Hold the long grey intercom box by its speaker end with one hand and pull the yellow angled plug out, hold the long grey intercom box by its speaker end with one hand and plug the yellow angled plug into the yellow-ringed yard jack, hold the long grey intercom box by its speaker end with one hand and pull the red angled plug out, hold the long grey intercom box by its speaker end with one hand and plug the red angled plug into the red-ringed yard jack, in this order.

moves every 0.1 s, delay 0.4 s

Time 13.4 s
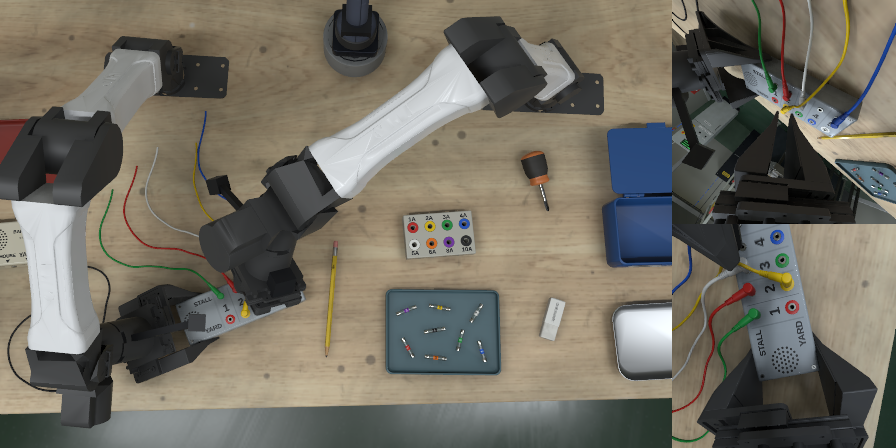C581 R445748255552583519535499406065 L461734264479582446581545537015

hold
hold
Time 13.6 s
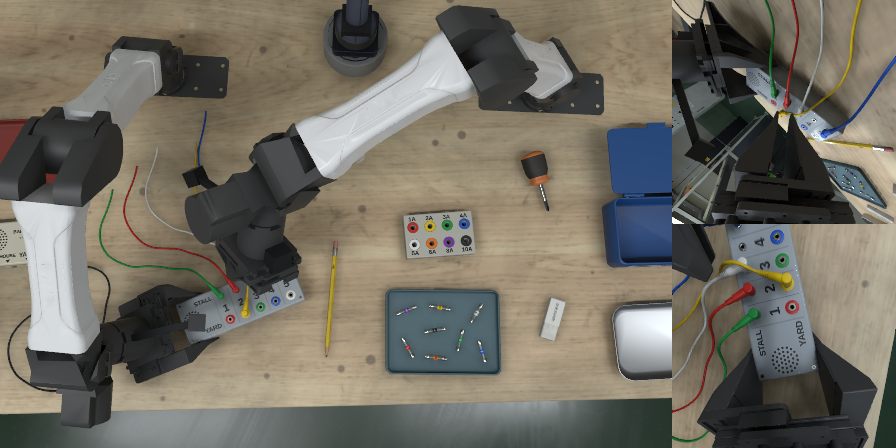C581 R445748255552583519535499406065 L460735267486581443572548550015

hold
L501503496
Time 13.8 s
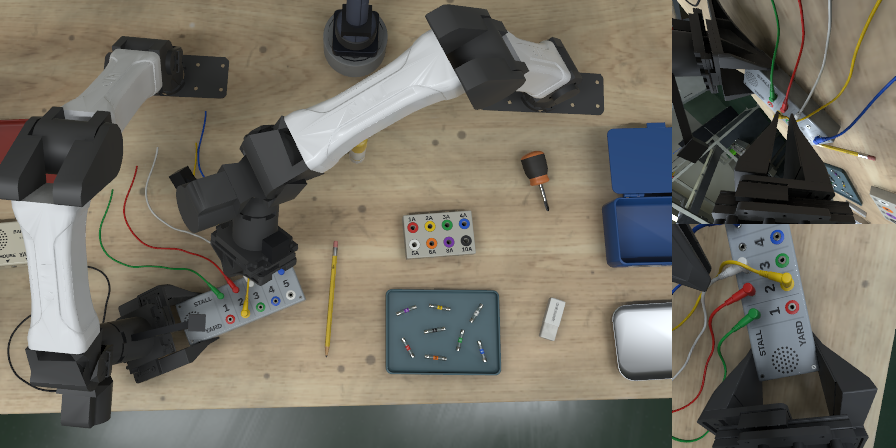C581 R445748255552583519535499406065 L458736268491580441565550557015

L501506493500499499500
L500508493
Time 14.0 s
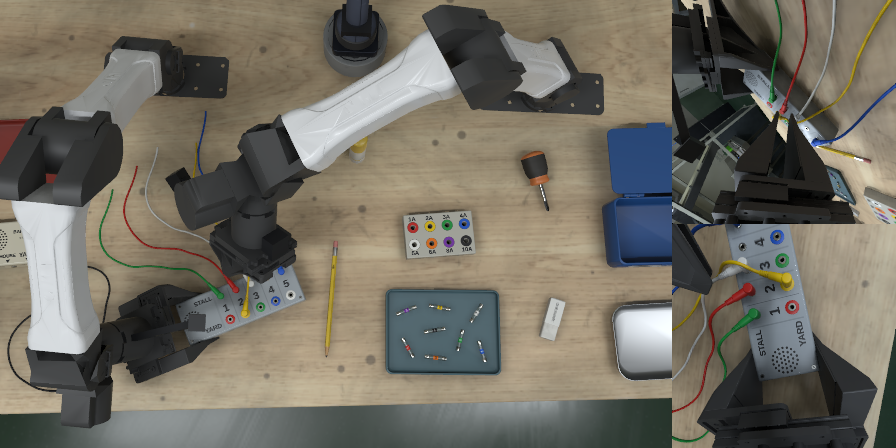C581 R445748255552583519535499406065 L458736268491580440564551558015

L499509493499499499500
L498508494
L497507496
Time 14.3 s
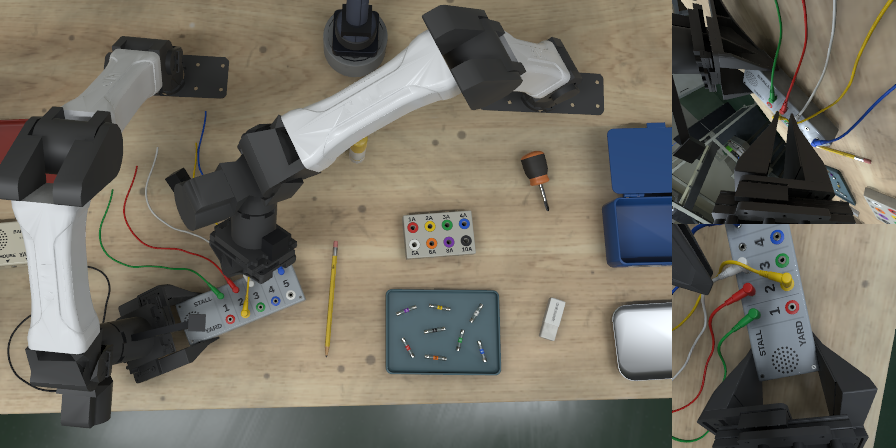C581 R445748255552583519535499406065 L458737267491580440564550558015

L498506497500500499500
L499504498
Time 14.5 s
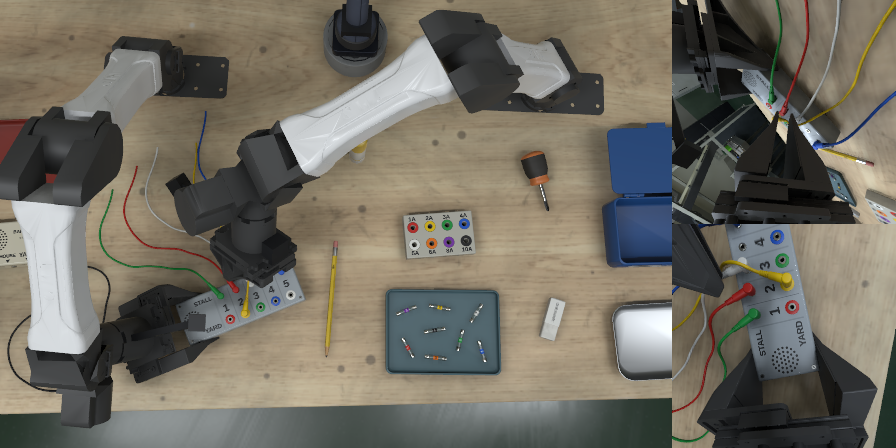C581 R445748255552583519535499406065 L458738266492580440563550559015

L499502499
L500501499
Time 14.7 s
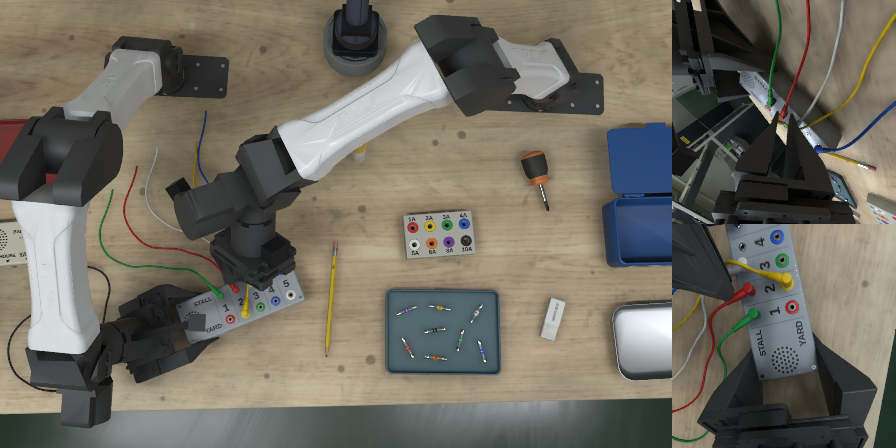C581 R445748255552583519535499406065 L458740265493580440563550559015

hold
hold
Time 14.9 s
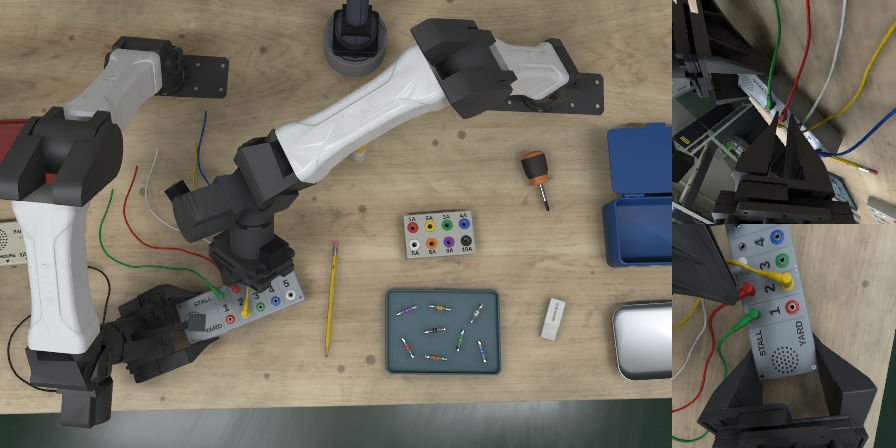C581 R445748255552583519535499406065 L458741265493580440564550559015

hold
L501501499499500500485
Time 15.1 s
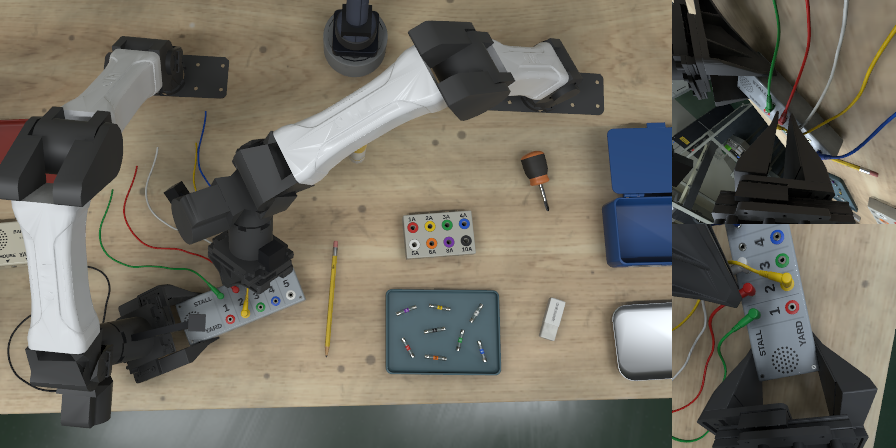C581 R445748255552583519535499406065 L457741264493580440564550559015

hold
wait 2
L499499499499500500500
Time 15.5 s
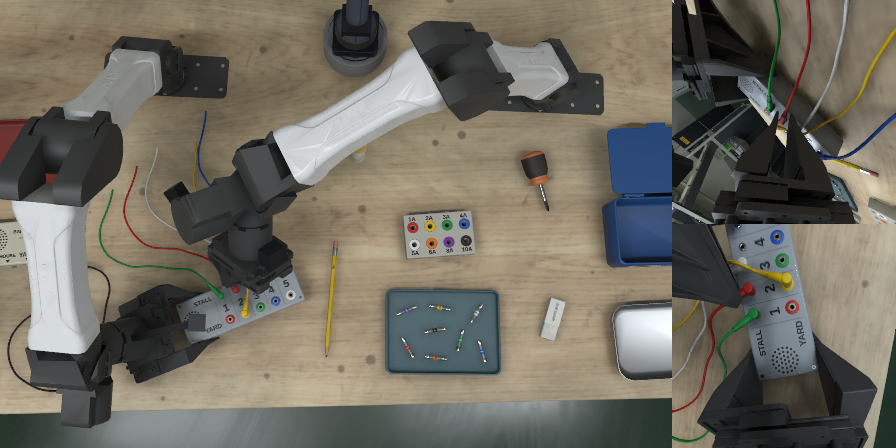C581 R445748255552583519535499406065 L457741264493580440564550559015

L493489494496499504500
L487478488493498508500
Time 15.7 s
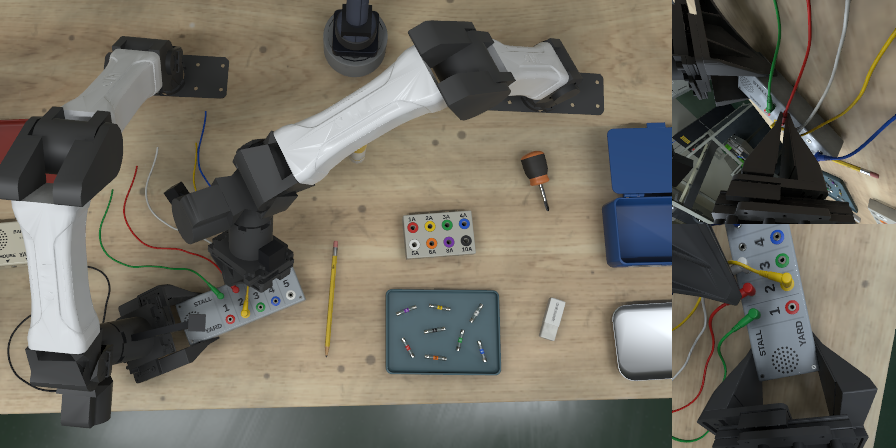C581 R445748255552583519535499406065 L457741264493579439563551559006

L485473486492498509500
L486471486492498509500
L491477490494498507500
L496485495497499503500
L500490498499499500500
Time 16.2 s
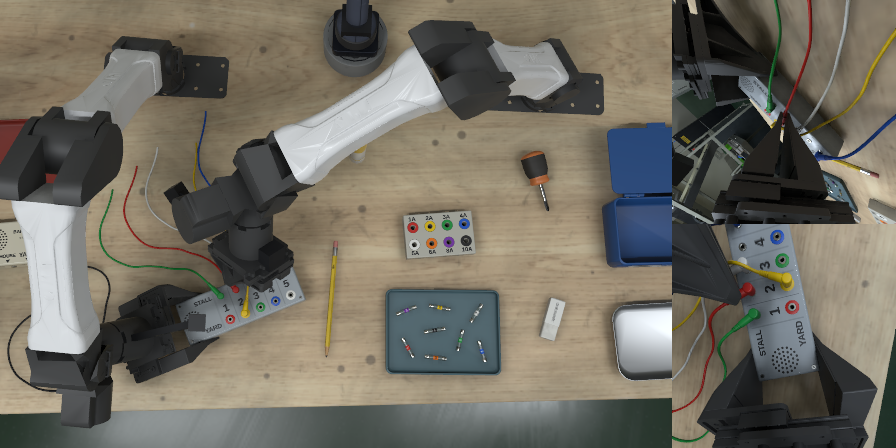C581 R445748255552583519535499406065 L457740264492579439563551559006

L504492501501500498500
L504496501501500498500
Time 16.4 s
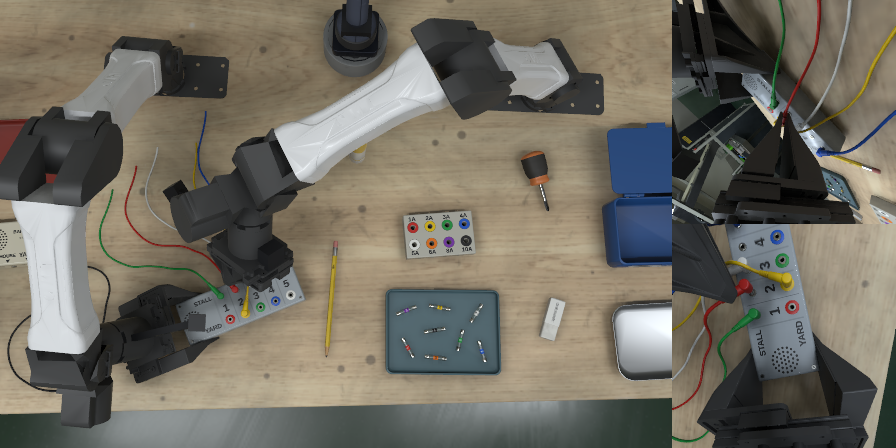C581 R445748255552583519535499406065 L457738264492579439563551558006

hold
L501499500
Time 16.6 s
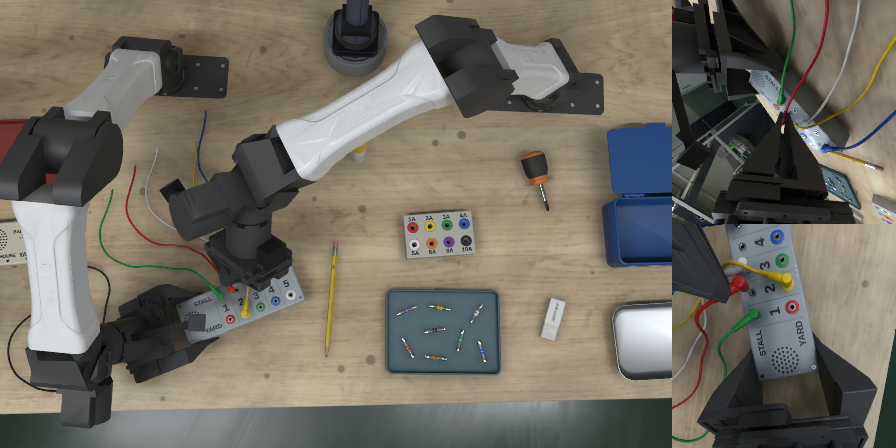C581 R445748255552583519535499406065 L456736264491578438563552558006

hold
L500499498
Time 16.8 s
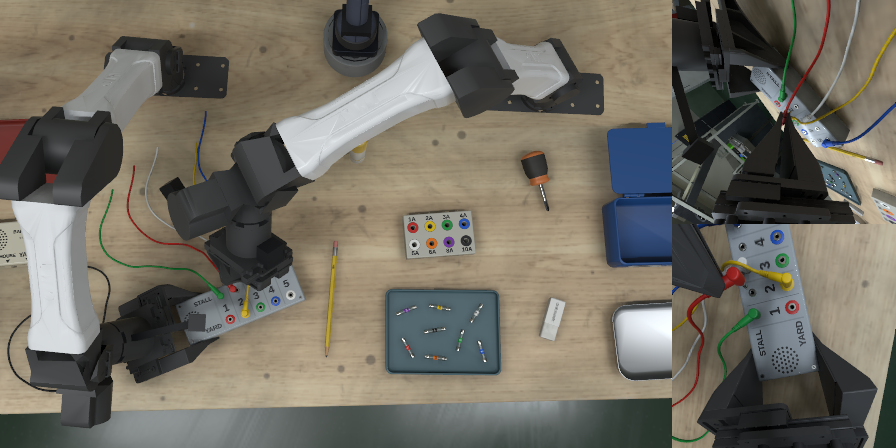C581 R445748255552583519535499406065 L457735264492579439564551558006

L498495490500502500500
L495491481500504500500
L495496476500505500500
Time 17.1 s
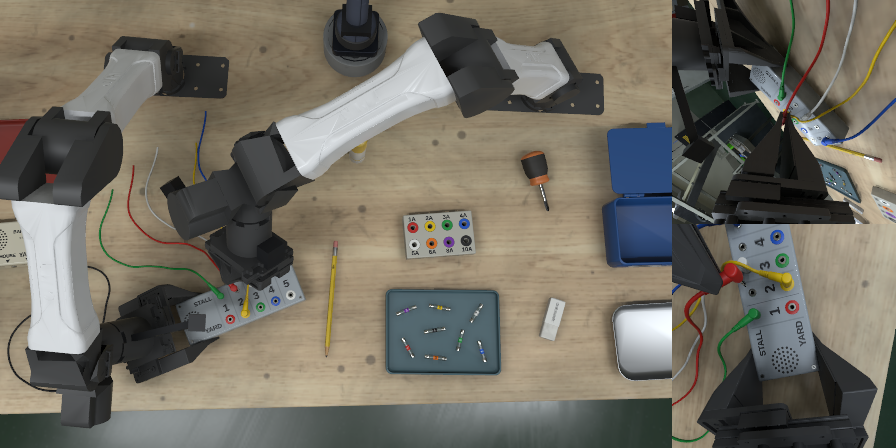C581 R445748255552583519535499406065 L457734265493579439564550558006

L495504476500505500500
L496509483500504500500
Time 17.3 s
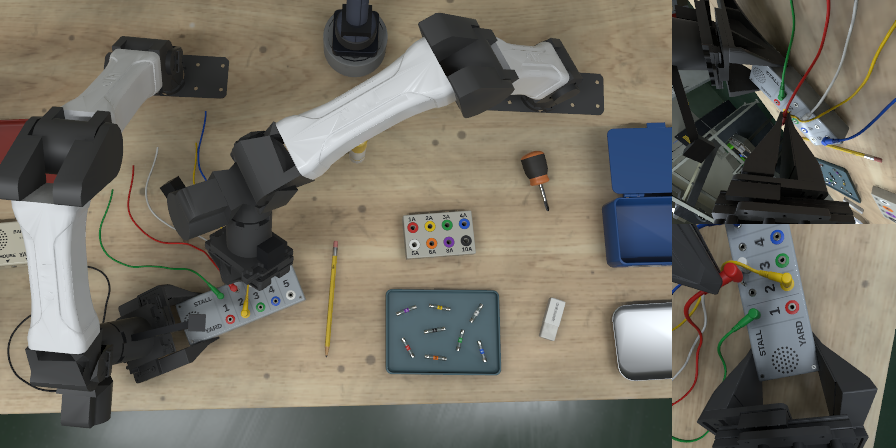C581 R445748255552583519535499406065 L457734264493579439564550558006

L497509490500503501500
L499506495
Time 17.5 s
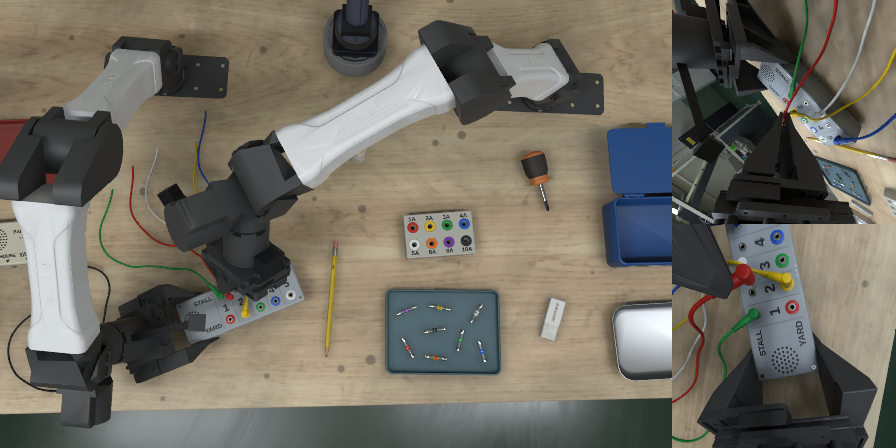C581 R445748255552583519535499406065 L456732260491579439565551556006

hold
hold
